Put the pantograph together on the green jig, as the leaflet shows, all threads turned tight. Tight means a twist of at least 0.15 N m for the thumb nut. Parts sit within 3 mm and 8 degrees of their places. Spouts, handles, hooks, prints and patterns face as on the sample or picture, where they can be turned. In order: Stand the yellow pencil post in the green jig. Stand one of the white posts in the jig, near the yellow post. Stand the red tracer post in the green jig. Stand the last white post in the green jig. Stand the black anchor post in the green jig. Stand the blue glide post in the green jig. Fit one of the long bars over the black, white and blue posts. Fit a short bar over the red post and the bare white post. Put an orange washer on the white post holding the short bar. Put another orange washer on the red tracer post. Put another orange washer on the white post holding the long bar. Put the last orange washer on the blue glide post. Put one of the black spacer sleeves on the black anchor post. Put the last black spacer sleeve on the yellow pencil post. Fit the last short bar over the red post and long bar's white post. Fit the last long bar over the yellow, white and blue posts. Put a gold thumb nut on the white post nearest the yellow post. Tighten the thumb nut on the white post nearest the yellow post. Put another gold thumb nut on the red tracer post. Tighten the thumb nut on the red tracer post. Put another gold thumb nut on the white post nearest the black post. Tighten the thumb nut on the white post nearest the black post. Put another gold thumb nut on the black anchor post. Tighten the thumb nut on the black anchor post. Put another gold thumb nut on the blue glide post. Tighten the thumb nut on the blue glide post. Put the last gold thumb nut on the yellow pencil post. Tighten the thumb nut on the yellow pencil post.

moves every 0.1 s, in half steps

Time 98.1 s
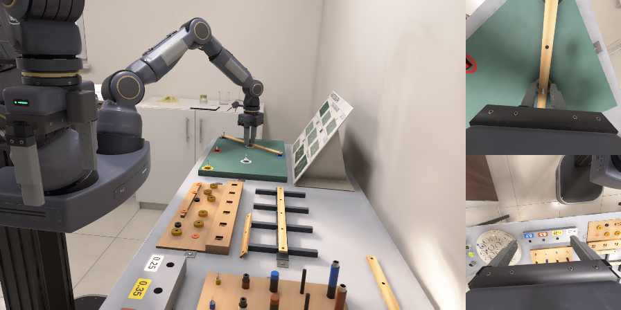C518 R446546353500600500513500599110e385457392 L522599591500600500571500570028e467492565

L498482498
L498464496
L497450478500504500500
L495446454500508498500
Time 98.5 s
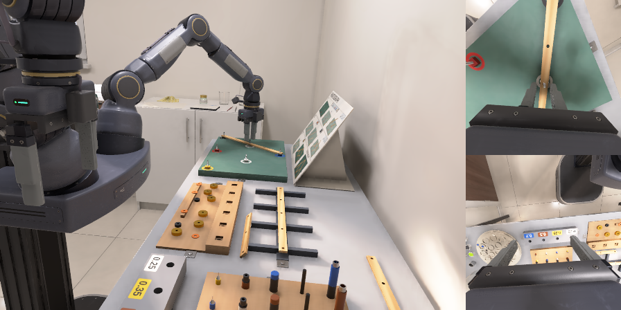C518 R446546353500600500513500599110e385457392 L522593589500600500572500569028e464488563

L494460424500510498500
L493480402500512500500
L493494392500514500500
L493498392500514498500
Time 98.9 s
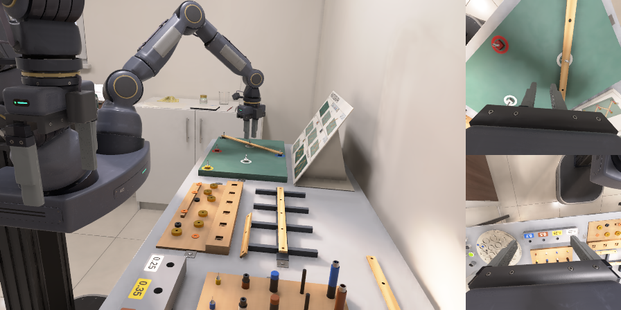C518 R446546353500600500514500599110e385457392 L521588573501600500577499564028e462479556

L491498392500516498500
L491498392500516498500
L491498392500516498500
L491500392500516500500
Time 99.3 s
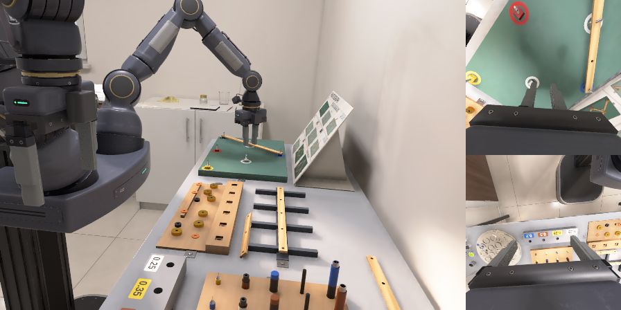C518 R446546353500600500513500599110e385457392 L520588546503600501585498553028e462474548

L491498392500516500500
L493498392500516498500e513494468
L493498392500516498500
L493500394500516498500
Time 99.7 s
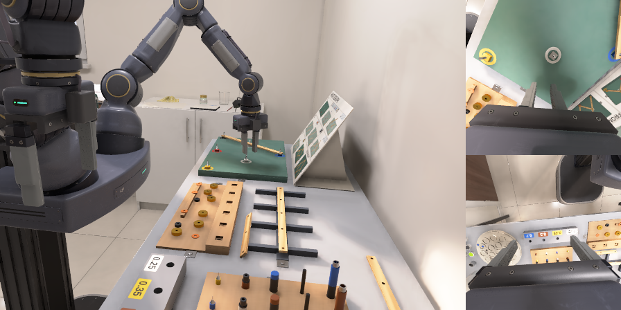C518 R446546353500600500513500599110e385457392 L518588523503600501591497542028e465473540

L491500390500518498500
L491498392500518498500
L491498392500516498500
L491500394500516498500
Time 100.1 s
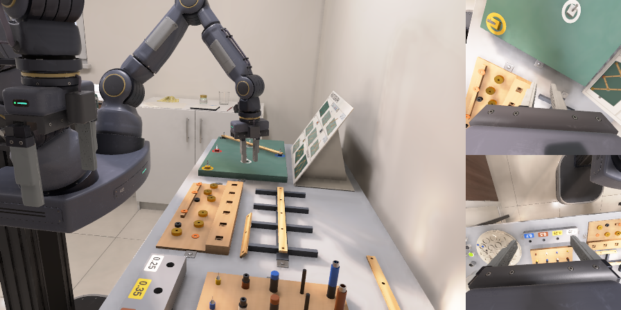C518 R446546353500600500513500599110e385457392 L517588502505600501595495531028e469473529

L493500392500518498500
L493498396500516498500
L491498392500516500500
L491498394500516500500
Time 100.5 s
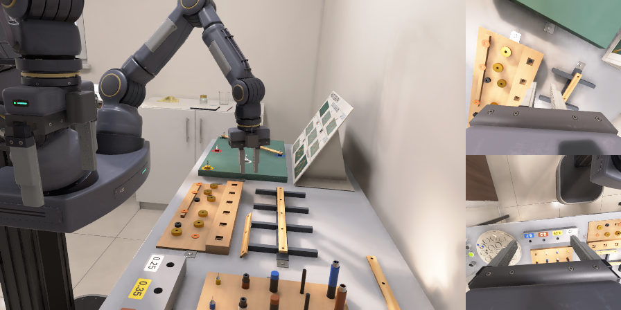C518 R446546353500600500513500599110e385457392 L515588475506600501598494518028e474475516

L493498392498516498500
L493498392498516498500
L493500394500516498500
L491500396500514498500
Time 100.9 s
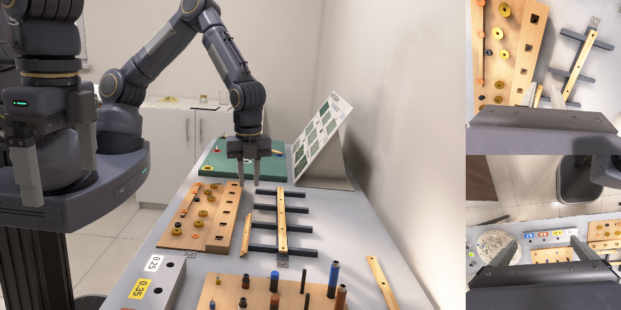C518 R446546353500600500513500599110e385457392 L514588451507600500600493505028e477479501

L491500394500514498500
L493504398500514498500
L493524408500514498500
L494542426498514498500
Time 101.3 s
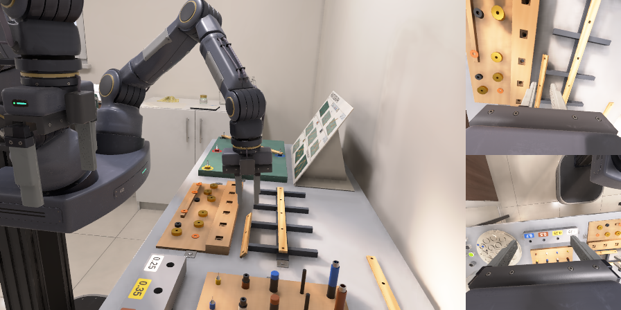C518 R446546353500600500514500599110e385457392 L513590428508600500600492495028e478487486

L497542462498512498500
L498534488498508498500
L498520500
hold
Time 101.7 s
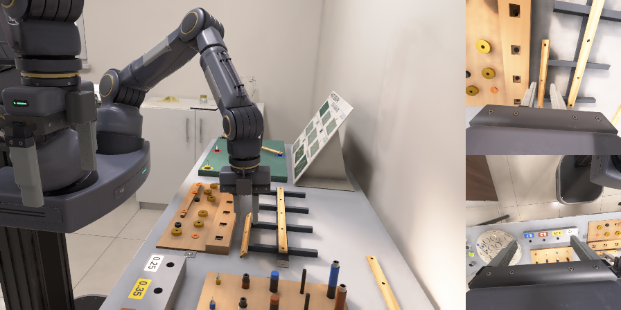C518 R446546353500600500513500599110e385457392 L512598423509600499599491489028e480493480

L500498504500500500500
L500498504
hold
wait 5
L498498504
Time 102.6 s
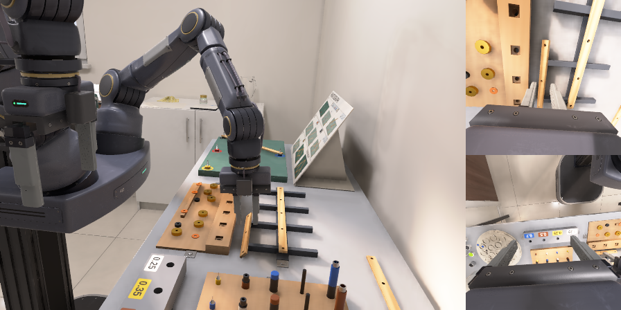C518 R446546353500600500514500599110e385457392 L512598423509600499599491489028e480493480

hold
L500498504
hold
hold
L498510502500500498496
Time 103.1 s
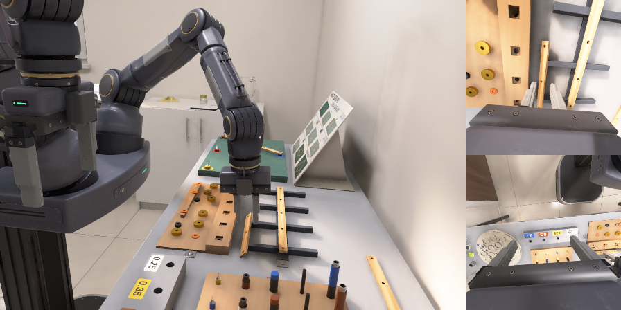C518 R446546353500600500513500599110e385457392 L513598423509600499599491489028e480493481

L498522502
L498530502500502498500
L500532502
L500526502
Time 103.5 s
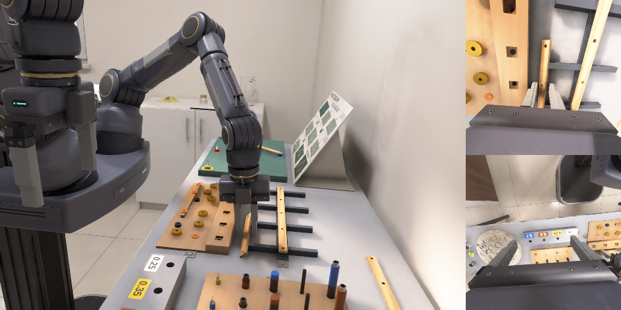C518 R446546353500600500514500599110e385457392 L513604423510600499599490488024e481496479

L500518502
hold
hold
L498500502500500498489
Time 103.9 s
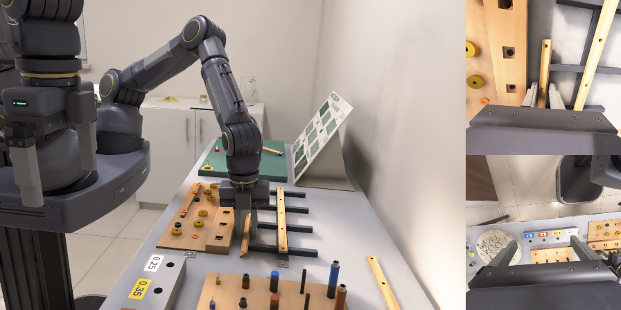C518 R446546353500600500513500599110e385457392 L513606423510600499599490488024e481497478

hold
hold
hold
hold
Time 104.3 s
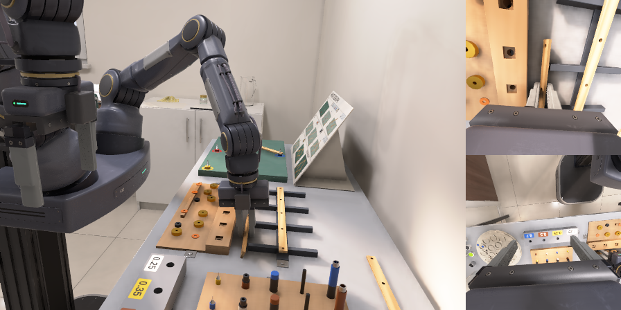C518 R446546353500600500514500599110e385457392 L513607423511599499599489488012e481497478

hold
hold
hold
hold
L496498502500500500487
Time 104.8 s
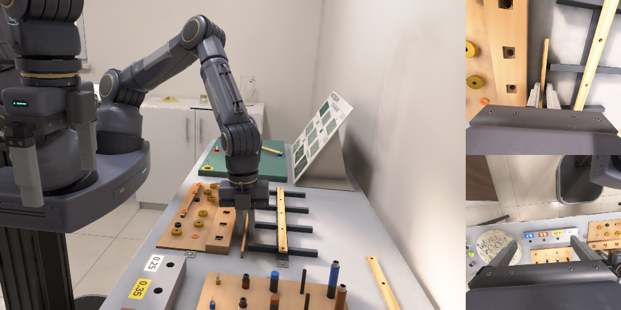C518 R446546353500600500513500599110e385457392 L513607423511599499599489488013e481497478

L494496504
hold
L498498502
hold
hold
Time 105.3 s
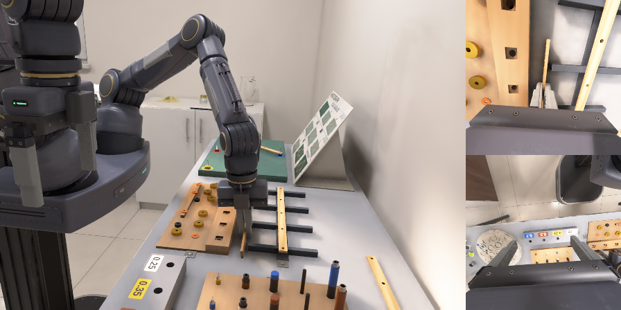C518 R446546353500600500513500599110e385457392 L512606424511599499599489488005e481496478

hold
L498484502498500496500
L500472500498500490500
L512472498497500480500
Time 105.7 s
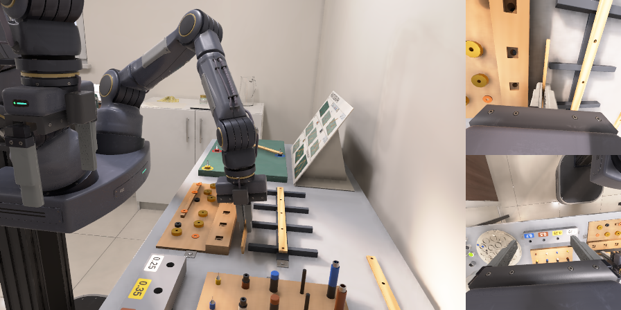C518 R446546353500600500513500599110e385457392 L512603423516599498598484488005e479494478

L528478497497500472500
L536488495497500468500
L538496493495500466500
L528506497497500474500
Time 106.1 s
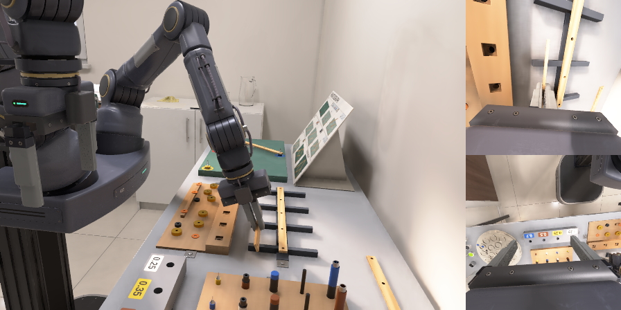C518 R446546353500600500514500599110e385457392 L520601422539592495591461489005e471489471

L518510499499500482532
L508506500
hold
hold
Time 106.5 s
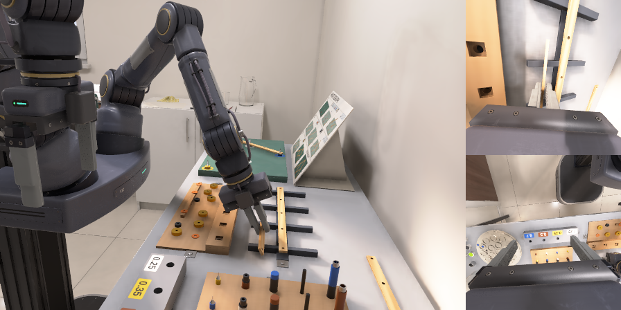C518 R446546353500600500513500599110e385457392 L522603422543590495589456489017e468490466

hold
L498500502
hold
hold
hold
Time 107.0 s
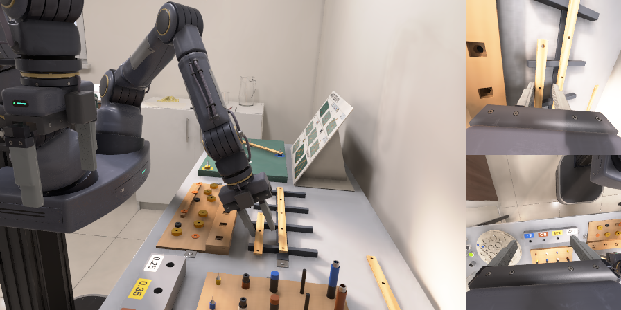C518 R446546353500600500514500599110e385457392 L522603422543590495589456489037e468490466

L496498502500500510500
L494498504501500522500
L494498504503498530500
L492498502503500532500
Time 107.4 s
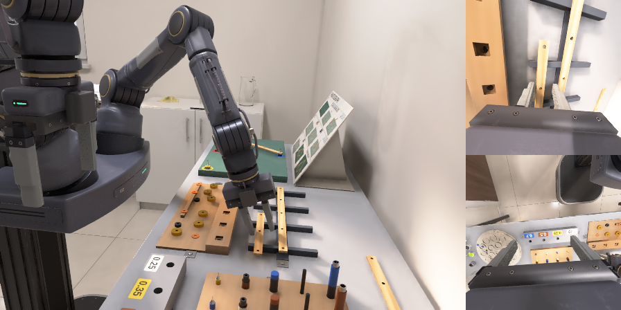C518 R446546353500600500514500599110e385457392 L521603422531595497594469489037e475493473

L492500502503500532500
L492500504503500532500
L492498504503500530500
L492498502503500526500
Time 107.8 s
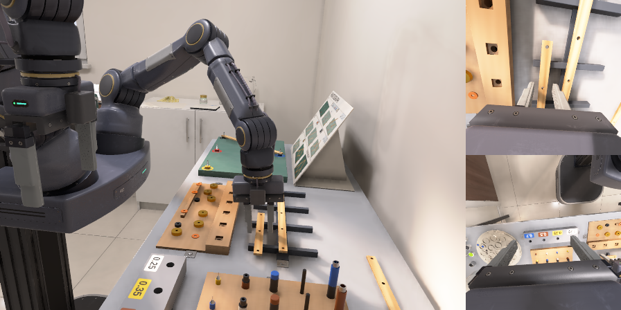C518 R446546353500600500514500599110e385457392 L520603422507600499599493488037e484500479

L496498502502500516500
hold
hold
hold
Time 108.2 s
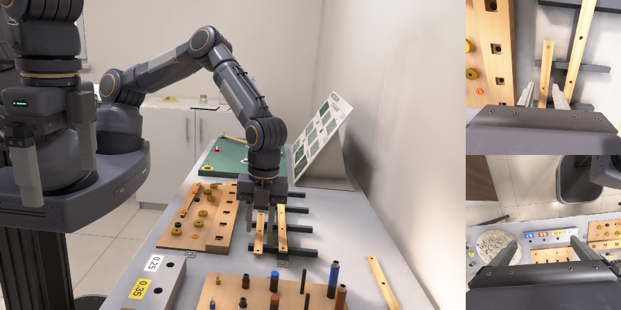C518 R446546353500600500514500599110e385457392 L519603422500600500599500488037e485503480

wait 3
L500500500
L500504500500502500463
L500504500
L500500500500500500500
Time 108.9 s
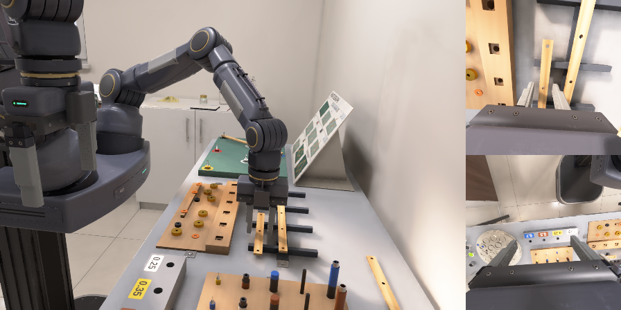C518 R446546353500600500513500599110e385457392 L520603422500600500599500487037e486504479

hold
L498498502
hold
hold
hold
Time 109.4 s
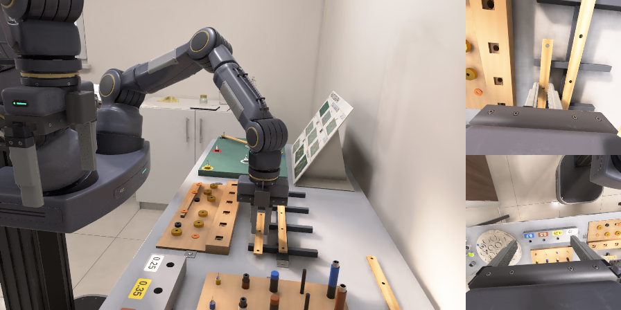C518 R446546353500600500514500599110e385457392 L520603422500600500599500488018e486504479

L498482502
L498462504500498500500
L495438518500494500500
L495428538500488500500
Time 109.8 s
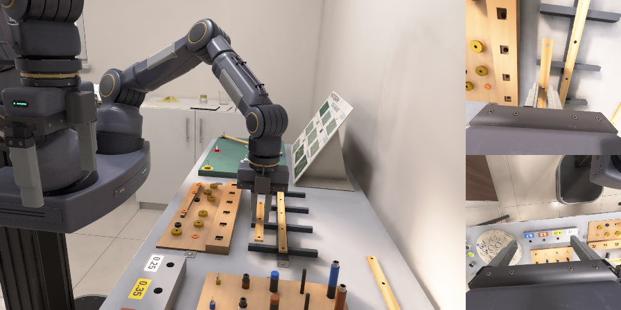C518 R446546353500600500513500599110e385457392 L519594424500600500600500491018e484499482

L490442568500484500500
L487466594500482500500
L485484608500482500500
L485496608500482502500
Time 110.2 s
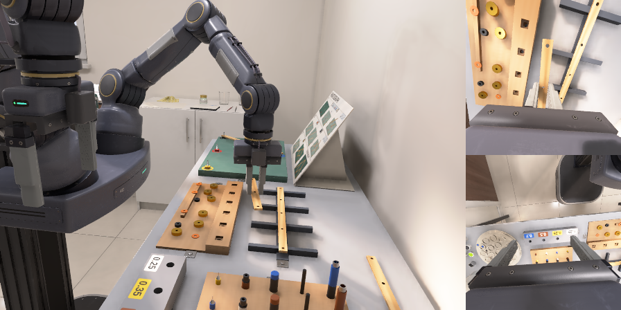C518 R446546353500600500513500599110e385457392 L517587444500600500600500504018e481486496

L485500610500480502500
L485498610500478500500
L485498610500480500500e480472571
L485498610502480500500
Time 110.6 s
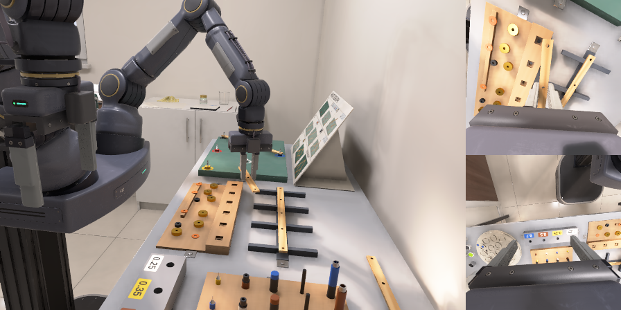C518 R446546353500600500514500599110e385457392 L514587465500600499598500518018e477478512

L485498612502478500500
L485498608500478500500
L485500608500480500500
L485500612500480500500
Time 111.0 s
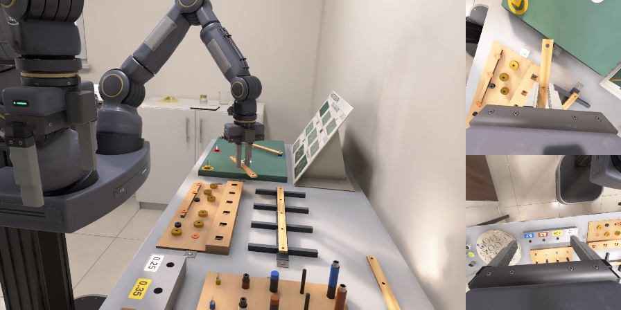C518 R446546353500600500513500599110e385457392 L511587489500600500594500534018e470473525

L485498608500480500500
L485498608502478500500
L485498608502478500500
L485500610500480502500
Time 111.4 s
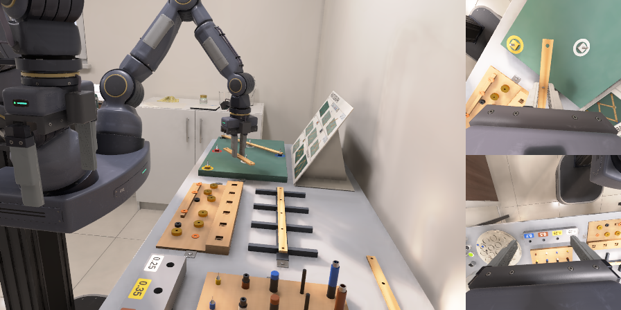C518 R446546353500600500514500599110e385457392 L508587512500600500587500549018e462470536

L485500610500480500500
L485500612500480500500
L485498608500482500500
L485500608502482500500
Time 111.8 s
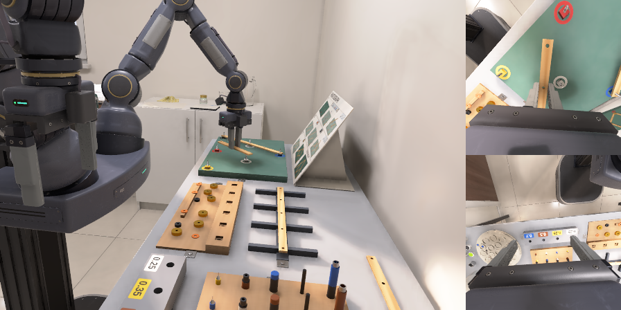C518 R446546353500600500514500599110e385457392 L505587536500600500579500561018e455469545

L485506604502482500500
L487514588500484500500
L492522558500488500500
L495526526
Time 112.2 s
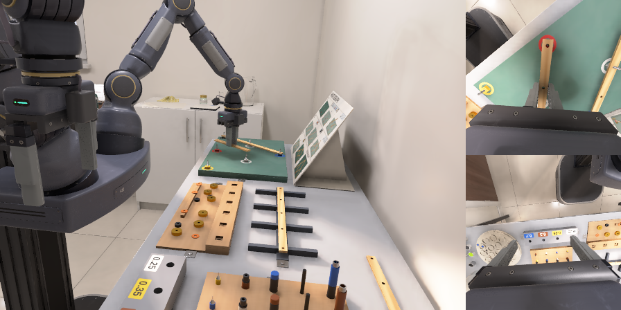C518 R446546353500600500514500599110e385457392 L503591555499600500571501570018e454471551

L498518508
hold
hold
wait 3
L498498498
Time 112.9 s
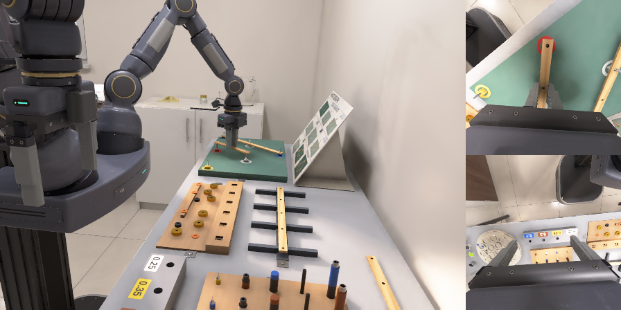C518 R446546353500600500513500599110e385457392 L503593556500600500571500570018e455472552

hold
L498498498
hold
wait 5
L498500500
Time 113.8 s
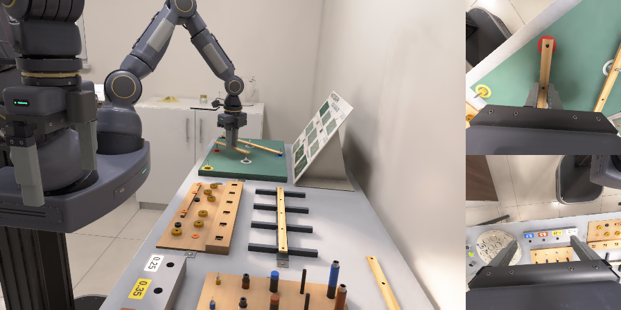C518 R446546353500600500514500599110e385457392 L503593555500600500571500570018e455472552

L498504500
L498508500
L498510502
L498510500
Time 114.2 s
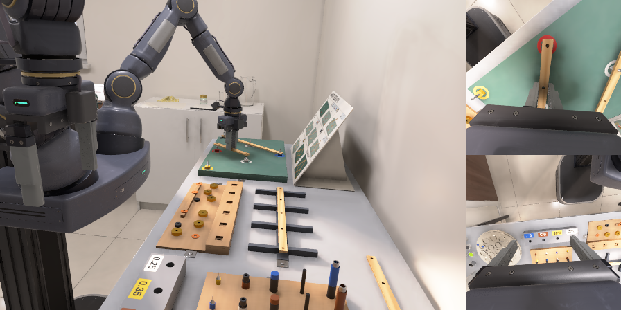C518 R446546353500600500513500599110e385457392 L503595555500600500571500570018e457473552

L498508500
L498508500
L498510500
L498510500
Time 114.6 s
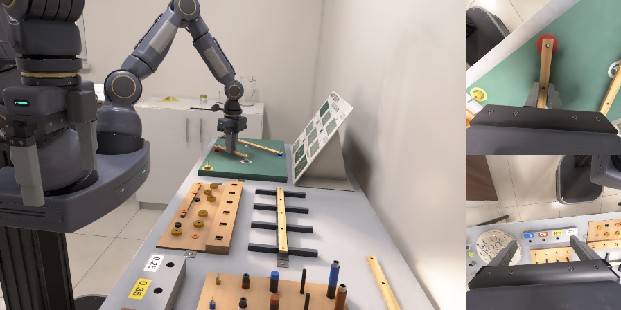C518 R446546353500600500513500599110e385457392 L503597555500600500572500570018e458474552

L498510500
L498510500
L498506502
L498502502
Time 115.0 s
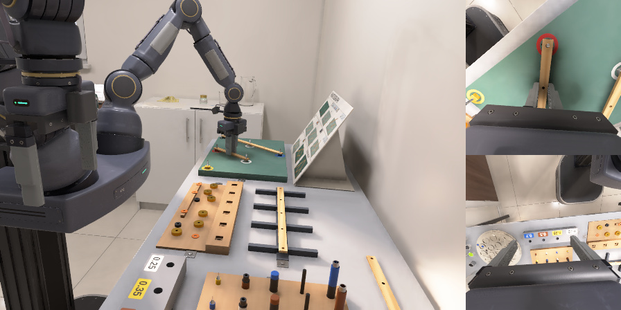C518 R446546353500600500513500599110e385457392 L503599555500600500572500570018e460475553

hold
hold
L498498500500500498510
hold
hold
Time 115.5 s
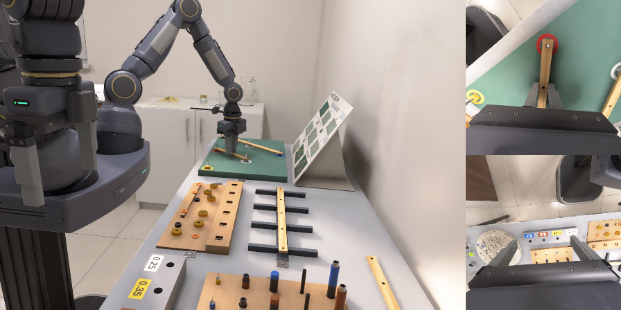C518 R446546353500600500513500599110e385457392 L503599555500600500572500570026e459475553

hold
hold
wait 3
L498484500
L498466496500498500504
